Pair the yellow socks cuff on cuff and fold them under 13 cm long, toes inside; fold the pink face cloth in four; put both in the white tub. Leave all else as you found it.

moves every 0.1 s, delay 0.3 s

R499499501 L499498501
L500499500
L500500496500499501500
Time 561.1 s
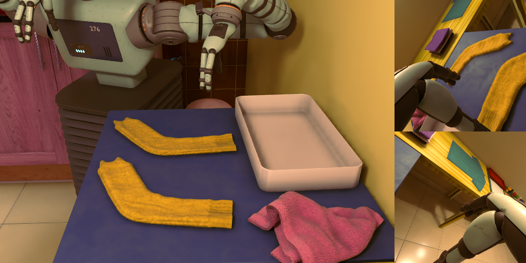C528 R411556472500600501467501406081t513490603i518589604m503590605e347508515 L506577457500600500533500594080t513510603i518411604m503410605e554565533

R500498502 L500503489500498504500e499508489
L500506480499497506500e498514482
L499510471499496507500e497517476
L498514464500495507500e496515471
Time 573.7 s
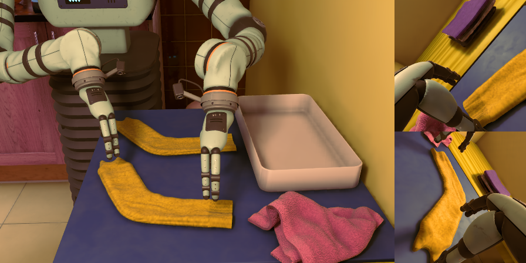C528 R453602428503600495541494409081t513490603i518589604m503590605e376577481 L504599394500600493505507600080t513510603i518411604m503410605e527563491

R499497501
R499496502
hold
R499498501
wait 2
R499504501t500505501i500495501m500494500 L503505502t500495501i500505501m500506500
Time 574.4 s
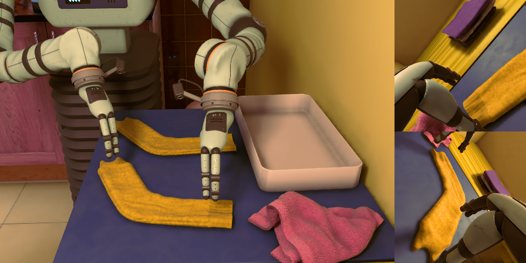C528 R453601428503600494541494409081t513490603i518589604m503590605e376577481 L504599394500600493505507600080t513510603i518411604m503410605e527563491

R498509501t500511501i500489501m500489500 L506512503t500489501i500511501m500511500
R498510500499500500500t500511501i500488501m500488500 L507514503t500489501i500512501m500512500
R499508500t500512500i500488500m500488500 L506512502t500488500i500512500m500512500
R499504501t500511500i500489500m500488500 L503506502t500489500i500511500m500512500
Rt500511500i500490500m500489500 Lt500488500i500511500m500512500
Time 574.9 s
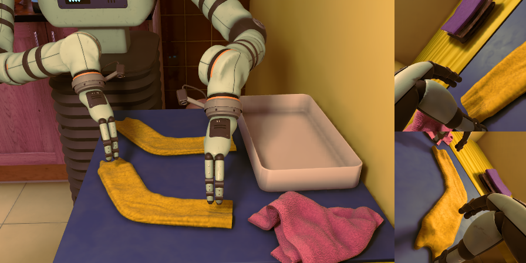C528 R452604428503600494541494409072t513497605i518581606m503582605e375578482 L506603394499600493505507600072t513503605i518419606m503418605e527564492

R499499501t500510500i500494500m500496500 Lt500498500i500500499m500502500
Rt500501500i500499500m500499500 L499498501t500488499i500506499m500503499
Rt500501500i500498500m500499500 Lt500499500i500503500m500503500
R499504501t501516497i500488498m500492499 L499504501t500496500i500505500m500505500
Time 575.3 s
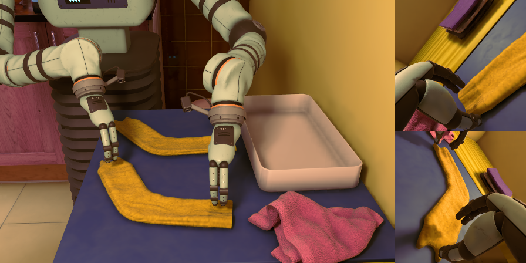C528 R452606428503600494541493409046t513510605i518568606m503568605e375578482 L508606394499600493505507600045t513490605i518433606m504432605e527566492

R499512501t500502500i500499500m500497500 L499512501t500499500i500503500m500504500
R499516501 L499516501t501484497i500509499m500504499
R499516501 L499515501t500501500i500500501m500501500
R499510501i500502500 L499509502t500502500i500499500
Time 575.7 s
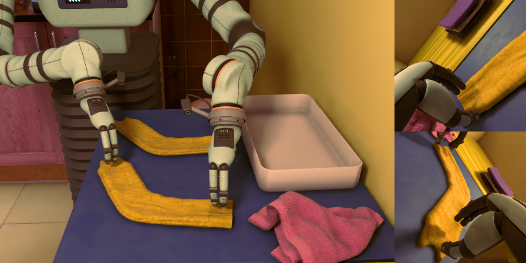C528 R452608428502600494541493409032t513518604i518561605m504564605e375579482 L508608394499600493505507600038t513486605i518436605m504435605e527566492

Rm500501500 L499503502m500500501
R499500501 Li500499500
Rt500498500
Rt501500500i500499500m500499500 L500500501t500503501m500501500
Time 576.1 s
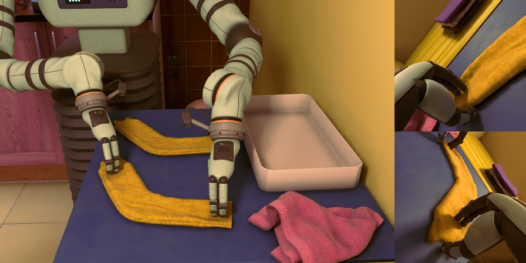C528 R452614428502600494541493409038t513514605i518565605m503565605e375580484 L508614394499600493505507600031t513481604i518438605m504437605e526568493

Rt500504500i500495500m500495500 Lt500498501i500505500m500506500
R499501501
Ri500495500m500495500 Lt500497501i500505500m500506500
Rt500505500i500495500m500495500 Lt500496500i500505500m500506500
R499502499i500495500m500495500 Lt500496500i500505500m500506500
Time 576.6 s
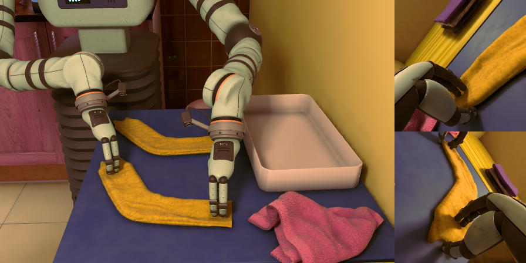C528 R452614428502600494541493409035t512515604i518563605m503563605e375580484 L508614394499600493505507600028t513480604i518440605m504440606e525568493

Rt501505500i500495500m500495500 Lt499495500i500505500m500506500
Ri500495500m500495500 Lt499495500i500505500m500506500
Rt501506500i500495500m500495500 Lt500494500i500506500m500506500
Rt500507500i500494500m500495500 Lt500493500i500506500m500506500
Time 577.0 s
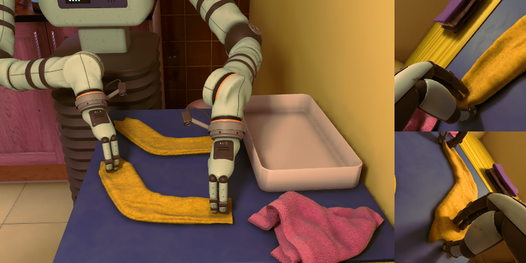C528 R452614428502600494541493409028t512516605i518557605m504557605e375580484 L508613395500600493505507600019t513478605i518446605m504447606e525568493

R499501500i500494500m500495500 Lt500493500i500506500m500506500
Rt500508500i500494500m500495500 Lt500492499i500506499m500506499
Rt500508500i500494500m500495500 Lt500492499i500506499m500506499
R499502499t500509500i500494500m500494500 Lt500492499i500505499m500505499
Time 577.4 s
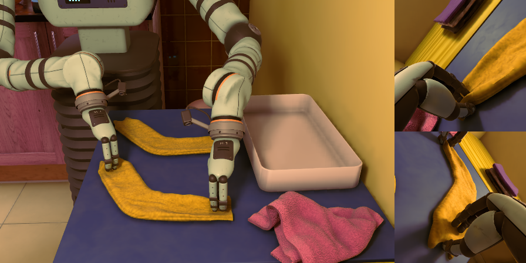C528 R452614428502600494541494409021t512518605i518551606m504551605e375580484 L508613395500600493505507600008t513474605i518452606m504454606e525568493

Rt501510499i500493499m500494500 Lt500492499i500504499
Rt500510499i500493498m500494500 Lt500496499i500505499
Rt500510499m500494499 Lm500501500
R499501500t500508499m500495499 Lt500494498m500502499
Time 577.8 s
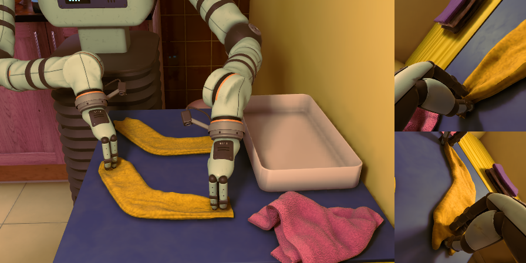C528 R452614428503600494541493409009t512523606i518544606m504545606e375580484 L508613395500600493505507600000t513470606i518457606m503459606e525568493

Rt500509499 Lt502477491i498511495m501507496
R499502500t500509499 Lt504463481i497519489m501512493
Rt502517494i499493497m501495497 Lt506456473i497525484m501515491
Rt504532485i497483491m501489494
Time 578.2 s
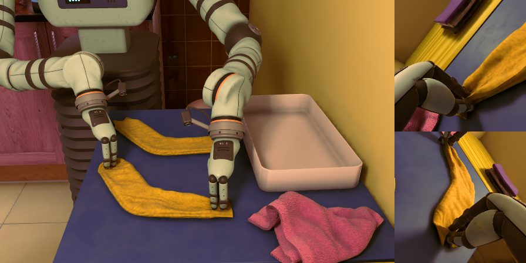C528 R452614428503600494541493409000t512528606i518540605m503540606e375580484 L508613394500600493505507600000t513471606i518458605m503459606e525568493

Rt507543473i496474484m502484490 Lm501514491
Rt507543473
R499501500
Ri496475484
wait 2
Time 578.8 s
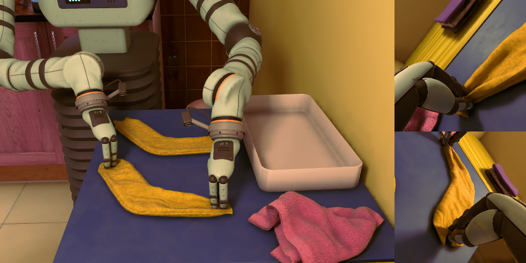C528 R453614428503600494541493409000t512531606i518540605m503540606e375580484 L508614395500600493505507600000t513468605i518457606m503461605e525568493

R498492500 L500492501
R498480500 L500480501
R498469503e497490490 L499469503
R497464508e492482484 L498464508t506458473
R494465515500498500500e486481484 L497465520499498500500
R491470522500495500500e484489490 L496469532500495500500
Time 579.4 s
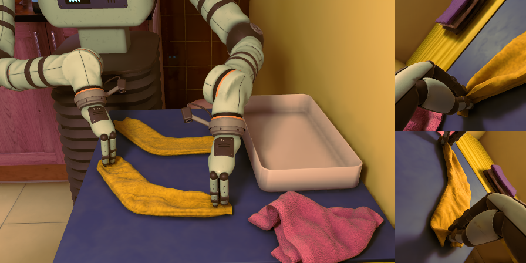C528 R452610427503600494541493409000t511532605i518539605m503540606e375580483 L508610394499600493505507600000t513468605i518457606m503462605e527567493

R489476528500493500500 L495475542501493500500
R488480532501492500500 L494480548501492500500
R488483534501491500500 L494483551500491500500
R489486535501491500500 L495485551501491500500
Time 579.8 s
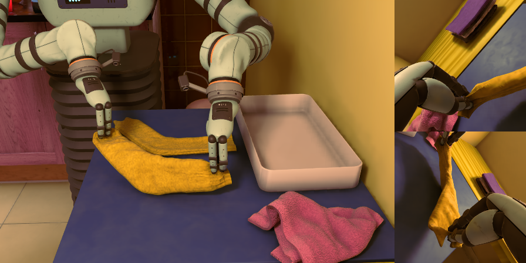C528 R450596433503600493544493411000t511532605i518539605m503540606e369574478 L507596402500600492501508600000t513468605i518457606m503462605e534564498

R492494534501493500500 L498492548501493500500
R496503532500495501500 L501503542501496500500
R501513530 L504514535501498500500
R506521527501499500500 L507522529
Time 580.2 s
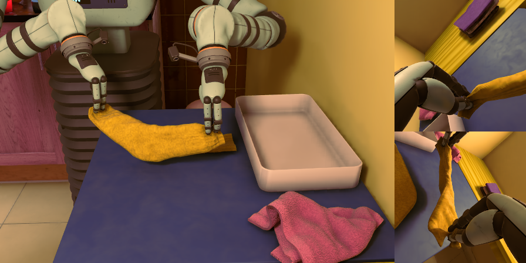C528 R445589447504600494555493417000t511532605i518539604m503540606e363576479 L505588424501600492488508599000t513468605i518457606m503462605e543564510

R508525525 L509526526501499500500
R508526524e502512513 L509527525
R508526524e502510512 L508526524
R508526524i496475484 L508526523
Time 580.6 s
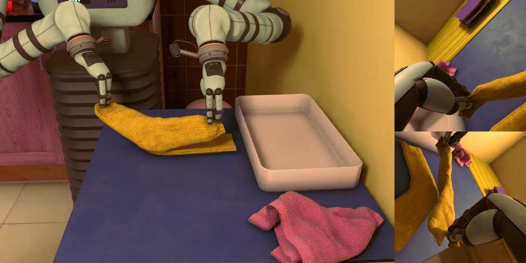C528 R446594460504600494559493420000t511533605i518539604m503540606e362582485 L506594439501600492484508598000t513468605i518457606m503462605e548565523

R508522521 L508523521
R506517516 L506517517
R503511510 L503510510
L500503504
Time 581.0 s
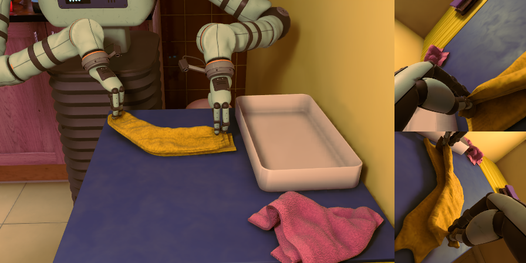C528 R449606471504600494559493420000t511533605i518539604m503540606e363587491 L510606450501600493484508598000t513468605i518457606m503462605e550567536

L499499501
hold
hold
hold
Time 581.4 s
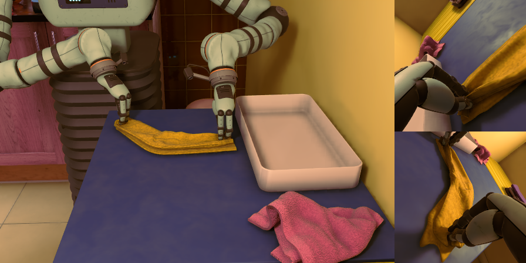C528 R451612475504600494559493420000t511533605i518538604m503540606e364590494 L512612454501600493484507598000t513468605i518457606m503462605e550568542

hold
L499498500
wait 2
L500499501
hold
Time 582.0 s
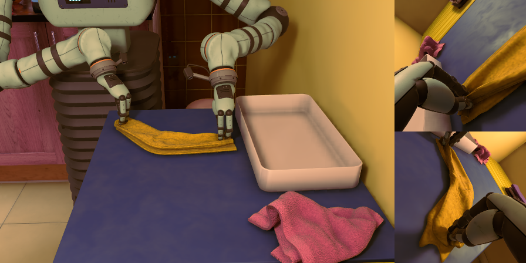C528 R451612475504600495559493420000t511533605i518538604m503540606e364590494 L512612454502600493484507598000t513468605i518457606m503462605e550568542

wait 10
R499499501t507539476i497479486m502486491 Lt505461476i497525486m501510493
Rt504522489i499495496m501500496 Lt502479490i499509495m500497499
Rt502493499i501517502m500515500 Lt500509499i500483501m500479502
Rt501476500i501527502m500526499 Lt499524499i500475500m500471501
Rt502472500i500529500m501524499 Lt499530500i499476499m500474500
Rt501479500i499520499m501517499 Lt500521500i499483499m500483499
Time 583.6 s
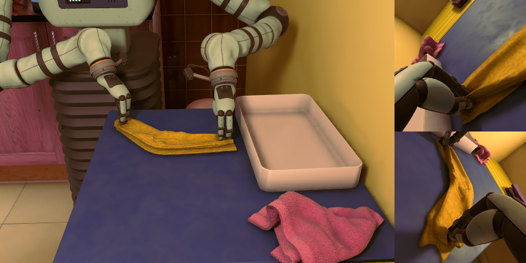C528 R451612475504600495559493420000t512534605i518538604m503541606e364590494 L512612454502600493484507598000t513467605i518456606m504461605e550568542

Rt500492499i499508499m500506499 Lt500508499i500493499m500493499
Rt500499500m500501500 Lt500501500i500498500
hold
hold
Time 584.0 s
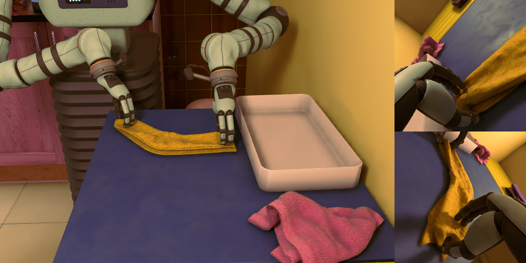C528 R451612475504600495559493420044t513511604i518567605m504567605e364590494 L512612454502600493484507598047t512491605i518431605m503432605e550568542

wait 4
R499496501 L499494500
R499489502499500499500 L499483498
R499484502498500498500 L500476495500502500500
R499483502498501499500 L502476493500506500500
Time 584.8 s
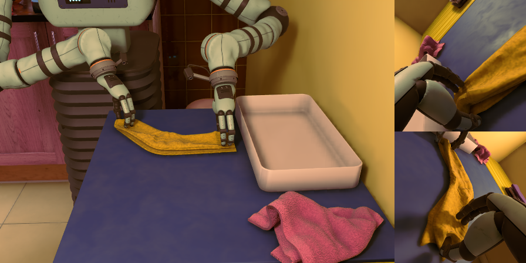C528 R451612475504600495559493420046t513510604i518569605m504568605e364590494 L512612454502600493484507598050t512492605i518429605m503429605e550568542

R500486502498501499500 L503480492501512500500
R500493502 L503486494502520499500
L503489495501526499500
L503490494501527499500
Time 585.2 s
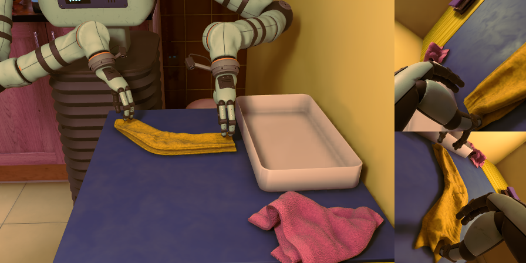C528 R451606475505600493559491420046t513510604i518569605m504568605e365590494 L513604452501600493488507599050t512492605i518429605m503429605e553563539

L503490494501527499500
L503491494501527499500e503484490
Re499497496 L504491493501527499500e500493488
R499498501 L504491493502528499500e498499486
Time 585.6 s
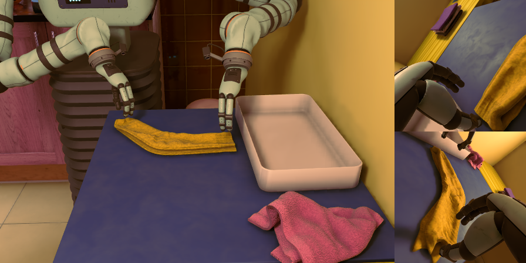C528 R452605476506599492558490419046t513510604i518569605m504568605e365590494 L515599449500600495523505597050t512492605i518429605m503429605e557550537

L503491493502528499500
L503491493501527500500
L503491493501526500500
L502492494501525499500
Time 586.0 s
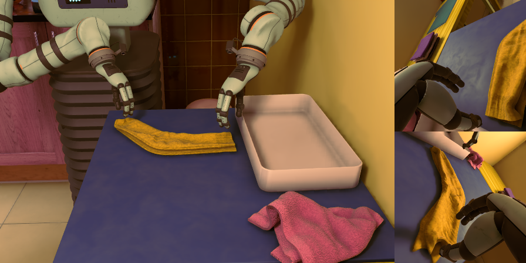C528 R452605476506599492558490419046t513510604i518569605m504568605e365589494 L517596445500600497560502580050t512492605i518429605m503429605e558545532

L501493495501521499500
L501495497501513499500
L500496499500507499500
L499497501500503500500
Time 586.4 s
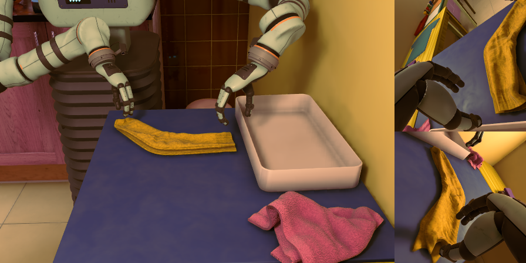C528 R452605476506599492558490419046t513510604i518569605m504568605e365590494 L518593442500600499587501550050t512492605i518429605m503429605e555548523

hold
hold
R500508502500498500500
R501517503500496500500
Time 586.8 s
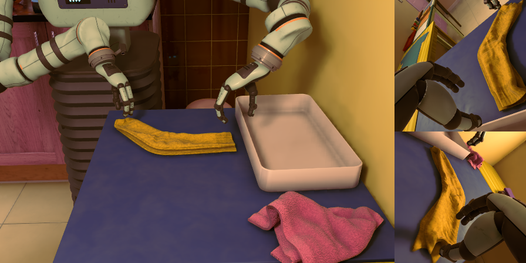C528 R452605476506599492558490419046t513510604i518569605m504568605e365590494 L519592441500600500593500537050t512492605i518429605m503429605e554548519

R501520503
R500517502
R499510501
hold
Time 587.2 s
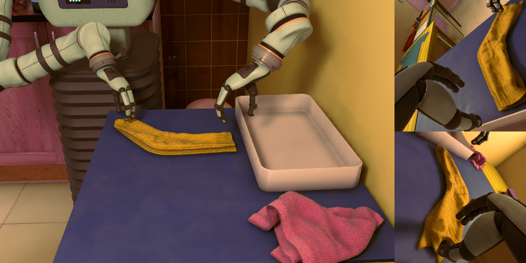C528 R452609476506599492561490421046t513510604i518569605m504568605e363589493 L519592441500600500593500538050t512492605i518429605m503429605e554548519

hold
hold
Rt500503500i500497500m500498500
Rt500505500i500495500m500495500
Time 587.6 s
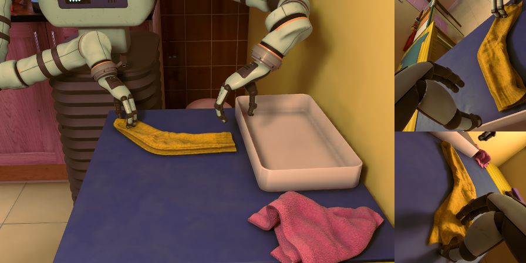C528 R452613477506599492561490422046t513510604i518569605m504568605e362590494 L519591441500600500593500538050t512492605i518429605m503429605e554548519

R499501501
Rt500505500i500495500m500496500
Rt500505500i500495500m500496500
Rm500496500
R500500500t501500500i500496500m500496500
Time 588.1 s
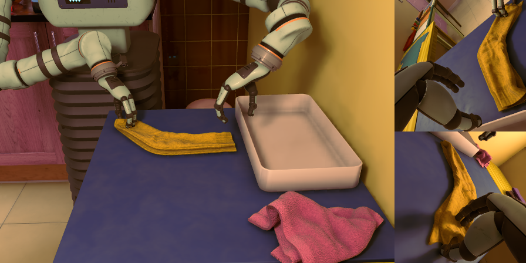C528 R452613477506600492561490422042t512511604i517565605m504565605e362590494 L519592441500600500593500538050t512492605i518429605m503429605e554549519

Ri500496500m500496500
R499501500m500496500
Ri500496500m500496500
Ri500496500m500496500
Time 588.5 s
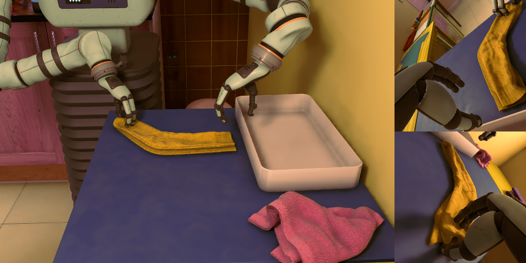C528 R452613477506600492561490422036t512512604i517560605m504560605e363590494 L519592441500600500593500538050t512492605i518429605m503429605e554549519

R499500501i500496500m500496500
Ri500496500m500495500
R499501501i500496500m500495500
Ri500496500m500495500
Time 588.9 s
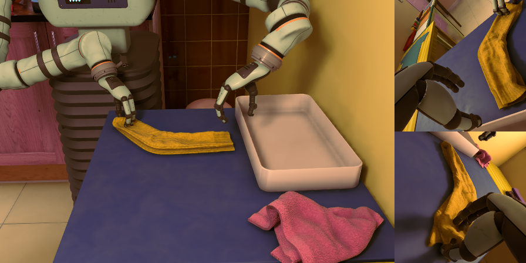C528 R452613477506600492561490422032t512511604i517556605m504556605e363590494 L519592441500600500593500538050t512492605i518429605m503429605e554548519

Ri500496500m500495500
Ri500496500m500495500
R499500501i500495500m500495500
Ri500495500m500495500
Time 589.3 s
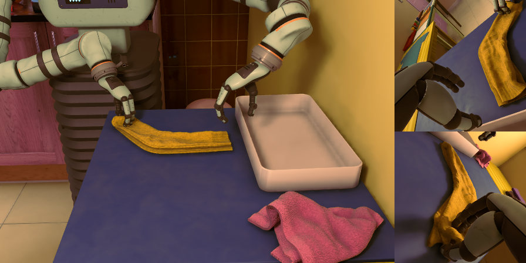C528 R452613477506600492561490422027t512511604i517551605m504551605e363590494 L519592441500600500593500538050t512492605i518429605m503429605e554548519

R499501501i500495500m500495500
Ri500495500m500494500
Ri500495499m500494499
Ri500495498
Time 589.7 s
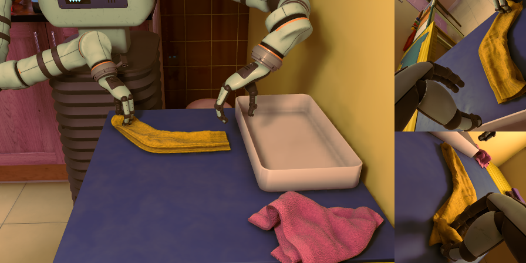C528 R452613476506599492561490422022t513511604i517546605m504545606e363590494 L519592441500600500593500538050t512492605i518429605m503429605e554548519

Rt501512499i500495498
Rt502528494i499488494m500494496
R499500501t504541485i498480488m501490493
Rt504538483i497478486m502488493
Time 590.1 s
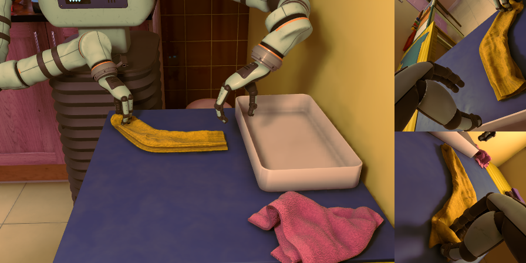C528 R452613476506599492561490422016t513511604i517540604m504539605e363590494 L519592441500600500593500538050t512492605i518429605m503429605e554548519

Rt505537482i497477485
Rm502488493
Rt505538481i496477484
R499500501t505539480
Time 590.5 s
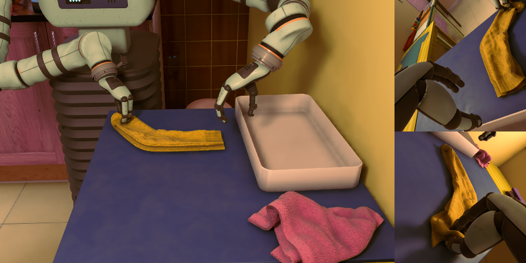C528 R452614476506599492561490422002t513523603i517537603m503537603e362590494 L519592441500600500593500538050t512492605i518429605m503429605e554548519

hold
R501493499501497502500t505539480
R504483495502494504500
R508474491502492506500
R510470489503491507500t505539479
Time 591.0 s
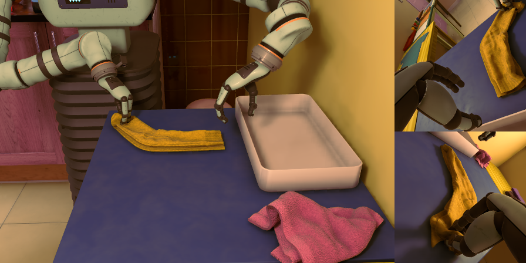C528 R452613476506600492562490422001t513523604i518537604m503537604e362590494 L519592441500600500593500538050t512492605i518429605m503429605e554548519

R513470485503489508500e523475475
R516470481503488509500
R520472476504487510500e528457467
R525474471505486511500e531451468
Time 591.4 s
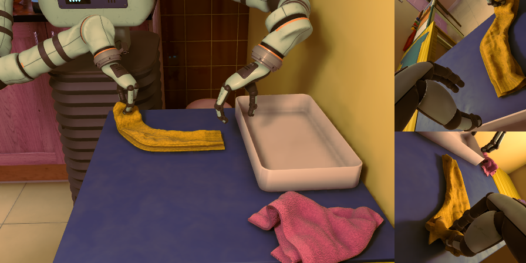C528 R456603472497600496572500430001t513523604i518537604m503536604e369585488 L519592441500600500593500538050t512492605i518429605m503429605e554548519

R531483471505485512500
R536496476505483512500
R534509485504485510500e545466500
R529520494503488508500e539470504
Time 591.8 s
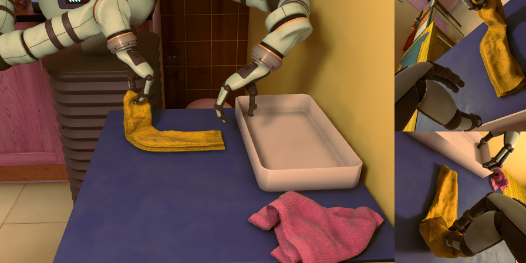C528 R466592460480598501583517447000t514523604i518536603m504536604e382567475 L519592441500600500593500538050t512492605i518429605m503429605e554548519

R521524497501493505500t504540479e530482508
R514524498500497501500e522492509
R509521499e515496507
R507519500e513497507
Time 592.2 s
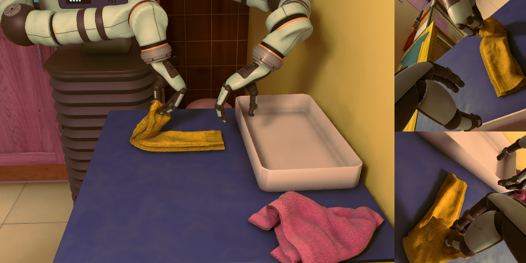C528 R480597455465594502588534467000t514523604i518536603m504535604e401552474 L519592441500600500593500538050t512492605i518429605m503429605e554548519

R504512500e509498505
R501504501
hold
hold
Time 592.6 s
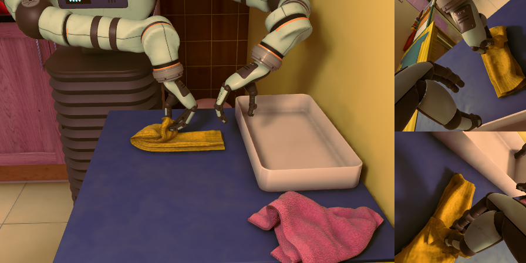C528 R485607454464593501588534468000t514523604i518537604m504535604e408549478 L519592441500600500593500538050t512492605i518429605m503429605e554548519

hold
hold
hold
hold
hold
